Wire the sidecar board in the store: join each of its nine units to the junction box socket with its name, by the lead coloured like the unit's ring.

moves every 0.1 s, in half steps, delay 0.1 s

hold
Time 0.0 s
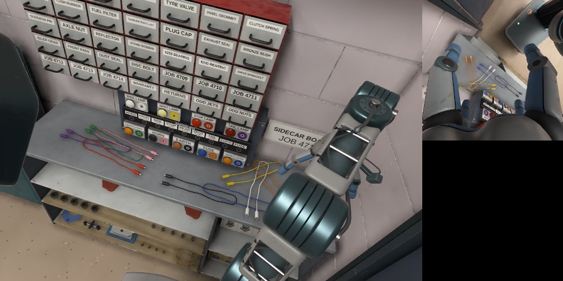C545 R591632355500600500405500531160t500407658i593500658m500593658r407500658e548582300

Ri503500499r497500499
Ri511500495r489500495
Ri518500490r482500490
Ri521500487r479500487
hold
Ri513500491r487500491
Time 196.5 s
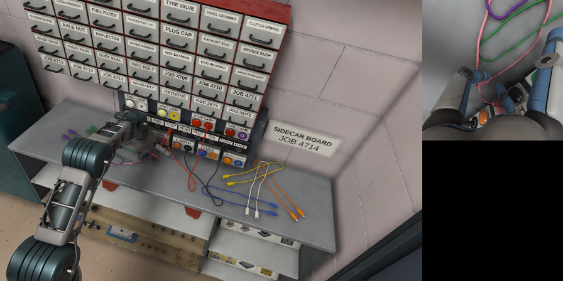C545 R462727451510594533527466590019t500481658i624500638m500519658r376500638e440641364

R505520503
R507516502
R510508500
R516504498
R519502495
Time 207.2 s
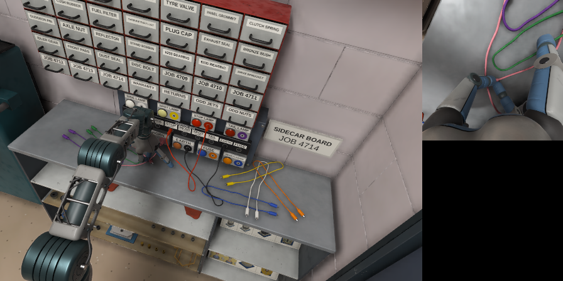C545 R462730444503600509531490595003t500492656i617500644m500515655r381500643e446646369

Rt500491501i505500495m500506502r496500496
Rt500495500
hold
Rm500502501
R501498496496500501500m500500501
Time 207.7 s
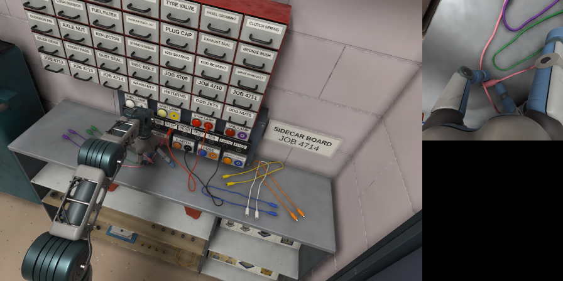C545 R462730444503600509531491595022t500480657i624500638m500521657r376500638e446646369

R502492491494500501500m500499500
R506478490
R510462491m500498499
R516450490t500501500
R520450489
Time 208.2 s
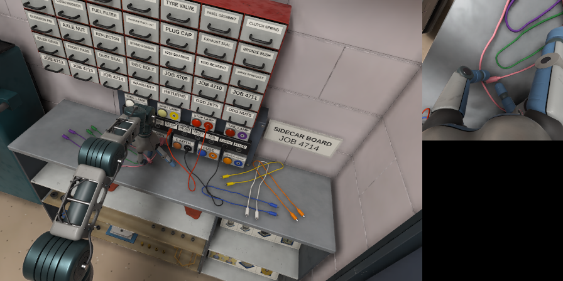C545 R463725442502600507531493595022t500479657i624500638m500520658r376500638e447644368

R516460490
R509476494
R504490499
hold
R500500500
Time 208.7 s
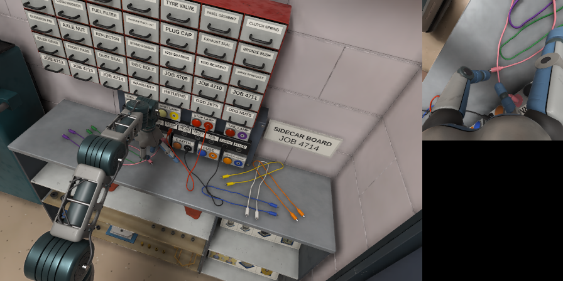C545 R466716440502600507531493595020t500480657i624500638m500519657r376500638e449640366

hold
hold
hold
hold
hold
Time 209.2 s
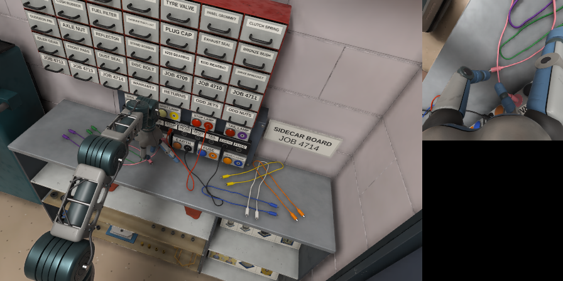C545 R466716440502600506531493595020t500480657i624500638m500519657r376500638e449640366

R501504498502508500500t500501500m500499500
R503512497502518500500
R505522495505530497500
R509530494507538494500
R506530492507540494500
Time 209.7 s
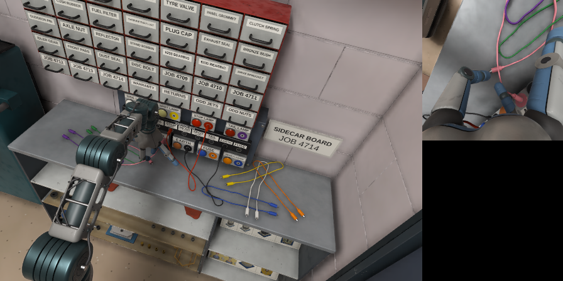C545 R467719439504600508543491590019t500481657i624500638m500519657r376500638e447639365

R507530494507540496500
R505530497505532497500
R501526498503522497500
R500524498503518497500
R498522500503514497500
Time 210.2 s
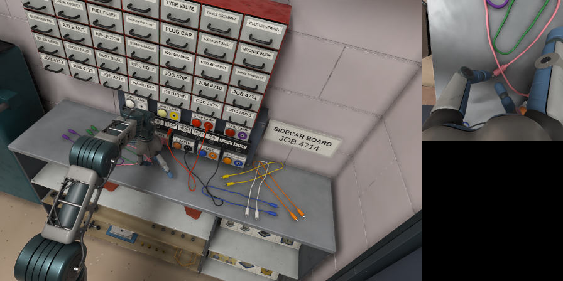C545 R468728438511599511569484571018t500481657i624500638m500519657r376500638e443640365

R493516506501508498500
R487508514500504500500
R485502516
R487500515
R489500513
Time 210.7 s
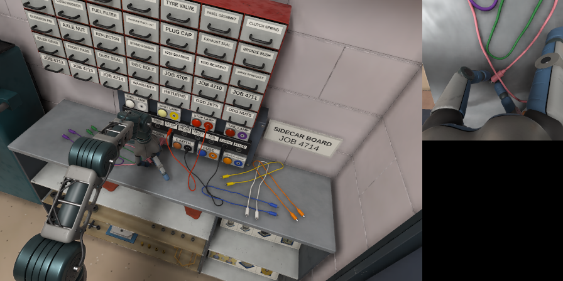C545 R466730440513599511573483566018t500481657i624500638m500519657r376500638e442643367

R492502510
R495502505m500501500
hold
hold
Rt500504501m500496501
hold
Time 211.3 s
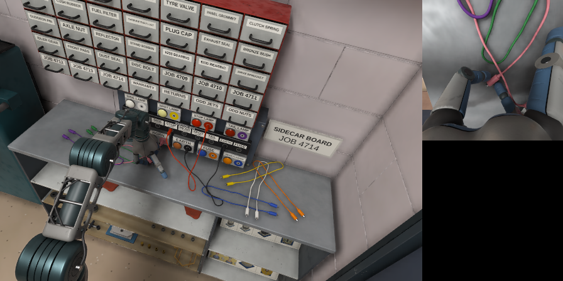C545 R464731442513599511573483566017t500482657i624500638m500518657r376500638e442644368

Rt500504500m500496500
Rt500505500m500494500
Rt500505500m500499500
Rt500501500m500498499
Rt500504498i499500501m500492496r501500501
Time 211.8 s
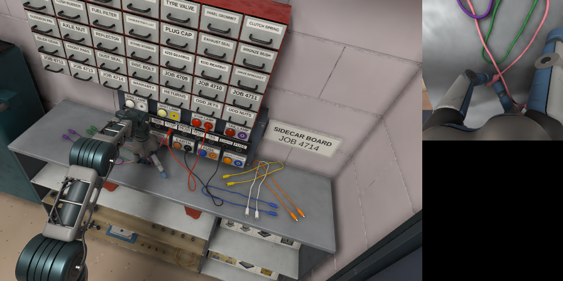C545 R464730442513599511573483566008t500488658i624500638m500515659r376500638e442644368

Rt500506497i495500504m500488495r505500504
Ri493500506r507500506
Rt500506497i493500506r507500506
Ri493500505r507500505
Ri493500505r507500505
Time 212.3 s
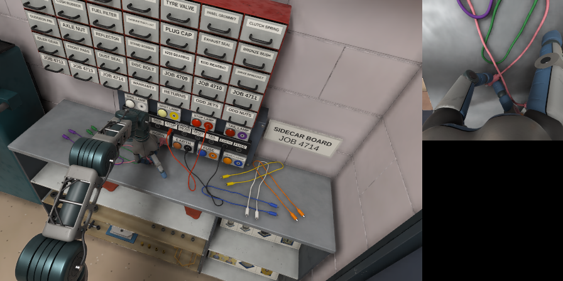C545 R464731442513599511573483566006t500489658i617500644m500514658r383500644e442644368

Ri493500505r507500505
Ri493500505r507500505
R503502489i493500505r507500505e496498493
R507502478
R510502467
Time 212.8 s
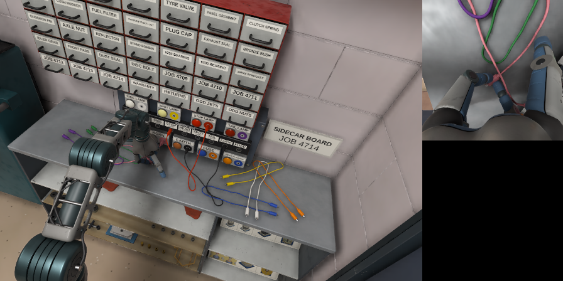C545 R464731442513599511573483566006t500489658i608500650m500514658r392500651e441644367

R513502462i499500500r500500499
R508502467
R505502478
R504502491i498500501r504500502
hold
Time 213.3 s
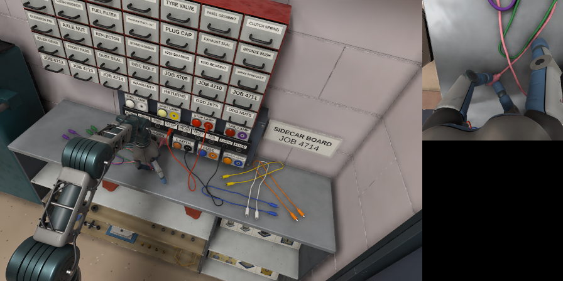C545 R467731434513599512573483566006t500489658i605500652m500514658r394500651e441638362

hold
hold
Rt500504498m500493496
Rt500501499m500498499r499500500
Rt500499500m500501500
Rt500497500m500503500
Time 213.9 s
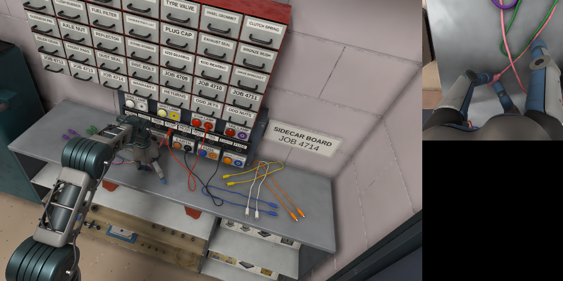C545 R467731433513599511573483566007t500488658i603500653m500514658r397500653e441639362

Rt500496500m500504500
Rt500496500
R500500500i501500500m500503500
Rt500497501m500501500
Rt500497501
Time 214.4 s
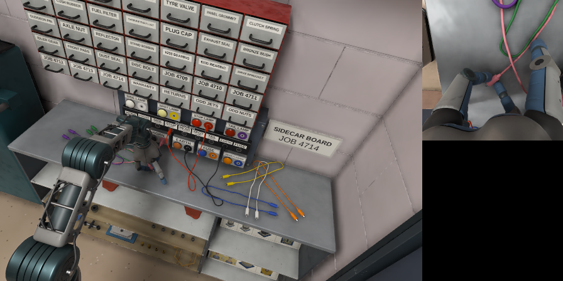C545 R467731433513599511573483566014t500485657i604500653m500518658r397500653e441639362

R500502502497500505500
R503504503492500510500t500497501
R505508503487500514500
R505510503485500516500
R505510503489500513500
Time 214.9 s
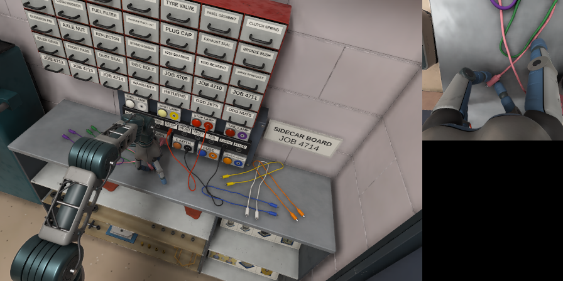C545 R467731434507600506574491567016t500484657i605500653m500519658r397500653e445641365

R505510503494500508500
hold
R500510498499500502500
Rm500502501
Rt500499501
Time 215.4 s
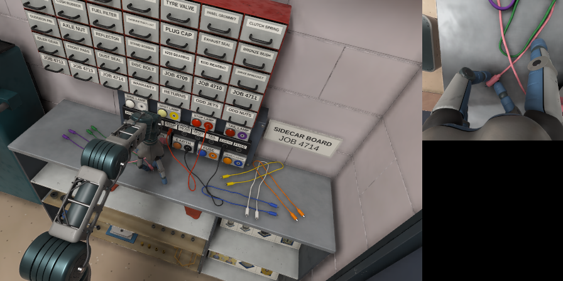C545 R467731434500600500574500567015t500483657i605500653m500517658r397500653e450645367

Rt500504500i520500485m500495500r479500485
Rt500505500
R500510500t500505500m500494500
Rt500501499m500498499
Rt500505497i501500499m500492495r499500499
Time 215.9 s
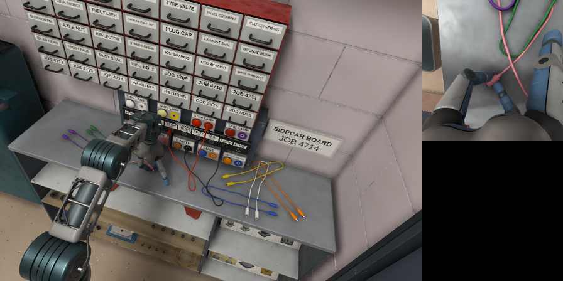C545 R467731434500600500574500567009t500486658i623500639m500514658r377500639e450645367

Rt500509494i496500504m500485491r504500503
Rt500512494i493500506m500482490r507500506
Rr507500506
Ri493500505r507500505
Ri493500505r507500505
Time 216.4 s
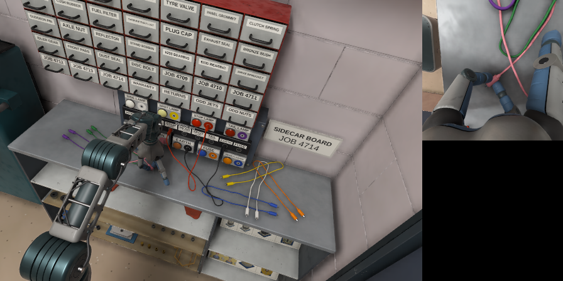C545 R467731434500600500574500567007t500487657i618500643m500513657r382500643e450645367

Ri493500505r507500505
R500504500i493500505r507500505
R500492500i493500505r507500505
R500476500i493500504r507500504
R498456500
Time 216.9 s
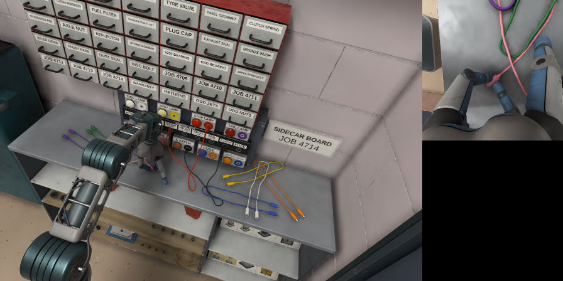C545 R467730434500600500574500567007t500487657i608500651m500513657r393500651e450644367

R496450501
R496456501i495500502r504500502
R496470501i494500503r504500502
R498484500
Ri496500502r503500501
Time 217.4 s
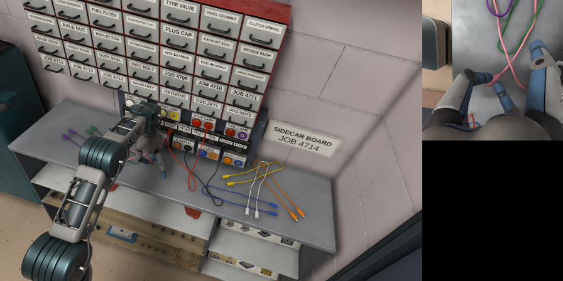C545 R467720434500600500574500567007t500487657i601500654m500513657r399500654e449640366

hold
Rr502500501
B498500500
B490500500
B479500500
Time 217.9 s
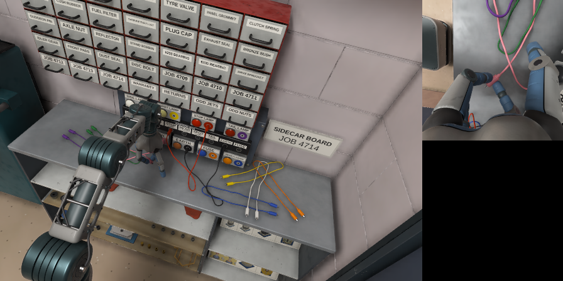C545 R466720433500600500574500567007t500487657i597500656m500513657r402500656e449640364

B473500500
B480500499
hold
hold
hold
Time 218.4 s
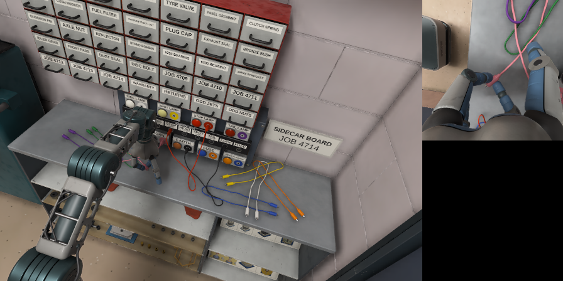C545 R464720425500600500574500567007t500487657i597500656m500513657r402500656e447640356

hold
hold
hold
R500498498500492500500
R499498496500484500500
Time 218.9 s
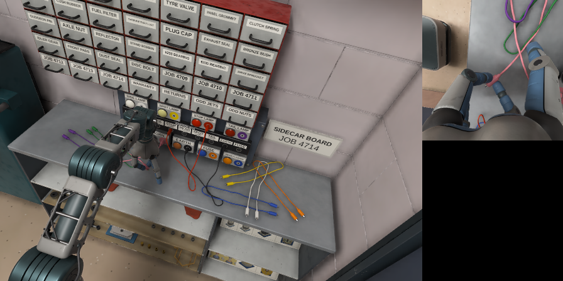C545 R464720425500600500573500569007t500487657i597500656m500513657r402500656e447640356

R498498492500470500500
R496500491500458500500
R495504487500446500500
R494506485500438500500
R494504485500432500500
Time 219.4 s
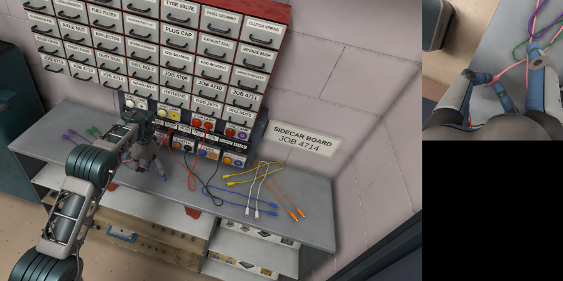C545 R463720422500600500544500590007t500487657i597500656m500513657r402500656e446638355

R494506485500432500500
R494506485500432500500
R494506485500432500500
R496506491500432500500
R496508493500432500500e495498497
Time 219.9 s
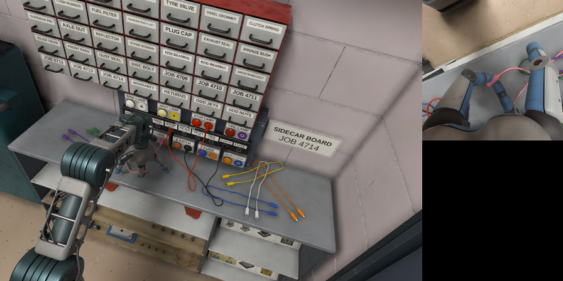C545 R461722419500600500482500598007t500487657i597500656m500513657r402500656e445633352

R495508497500432500500
R493508498500432500500
R498510499500436500500
R498508499500444500500
R496508499500454500500
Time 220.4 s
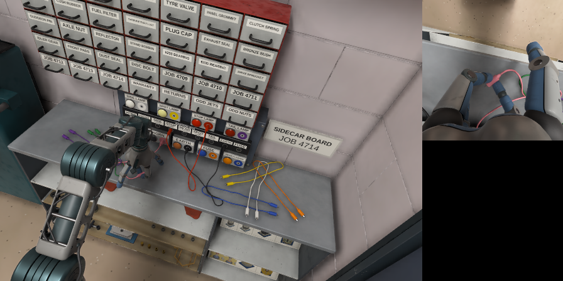C545 R460724418499600500429500570007t500487657i597500656m500513657r402500656e445633352

R497512497500466500500
R499518494500480500500
R498524492502492500500
R498526492
R499520494500500500500
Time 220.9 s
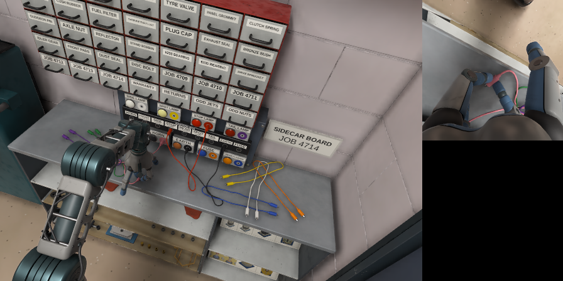C545 R460729417500600500415499552007t500487657i597500656m500513657r402500656e446633353

R499510496
hold
hold
R500500498516500490500t500509495m500485492
R497500495532500480500t500507496m500488494
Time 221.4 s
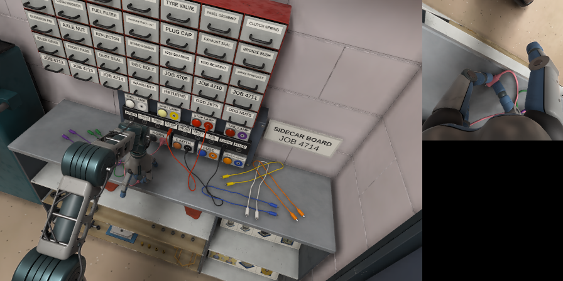C545 R460731416500600501415499553007t500487657i597500656m500513657r402500656e446633353

R494498491537500474500t500505497m500491495
R496500493537500474500t500504498m500492496
R496502493537500476500t500504498i501500499m500493497r499500499
R496502493537500476500t500503499i503500498m500494498r497500498
R497504495537500474500i506500497m500495498r495500497
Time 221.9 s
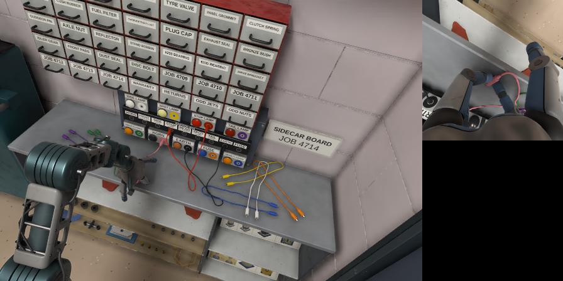C545 R459731415523590538415499552008t500486657i598500655m500514657r402500655e432622340

R497506495537500474500i507500497r494500497
R497506495539500476500t500503499i507500497m500496498r494500497e461514493
R499508494539500476500i506500497r494500497
R499510494537502476500r495500497
R499512496537502476500t500502499i503500498r496500498
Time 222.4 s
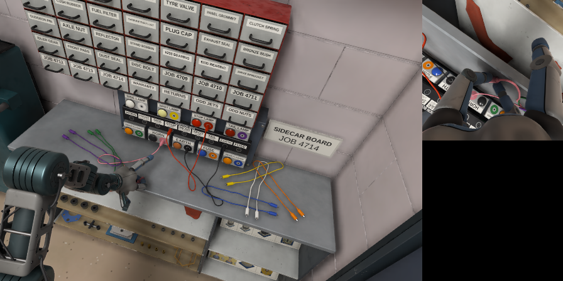C545 R459732415538567564415500552008t500486657i606500651m500514657r394500651e425625339

R497512497537500476500i503500498r497500498
R497514497537500476500
R498516499537502476500r498500499
R498518499535502477500i502500499
R498516499523500484500m500496498
